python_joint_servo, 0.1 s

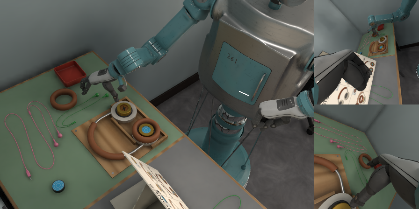R joints 32 22 -14 108 -10 -114 64, 506 -344 84, 1 0 -100, 49 -87 1, 96, tips 15 -18 120, 21 108 123, 4 112 122. L joints 110 71 -77 130 105 -69 7, 386 202 308, 0 0 -100, -57 82 0, 0, tips 21 -44 80, 18 -45 123, 6 -44 75. Torso joints 292. Base. Camera 1005 282 969, -53 -38 -75, -67 73 10
right.servo_j([0.565, 0.380, -0.253, 1.891, -0.172, -1.982, 1.117])
right.gripper.move(0.096)
right.move_thumb(0.015, -0.018, 0.120)
right.move_index(0.021, 0.108, 0.123)
right.move_middle(0.004, 0.112, 0.122)
left.servo_j([1.919, 1.241, -1.341, 2.265, 1.831, -1.211, 0.116])
left.gripper.move(0.000)
left.move_thumb(0.021, -0.044, 0.080)
left.move_index(0.018, -0.045, 0.123)
left.move_middle(0.006, -0.044, 0.075)
torso.move(0.292)
base.move(0.000, 0.000, 0.000)

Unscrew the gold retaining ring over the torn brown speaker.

right.servo_j([0.518, 0.154, -0.163, 1.929, -0.449, -2.016, 0.986])
right.move_index(0.022, 0.112, 0.121)
left.servo_j([1.917, 1.243, -1.342, 2.265, 1.831, -1.209, 0.114])
left.move_thumb(0.021, -0.044, 0.081)
left.move_index(0.017, -0.047, 0.124)
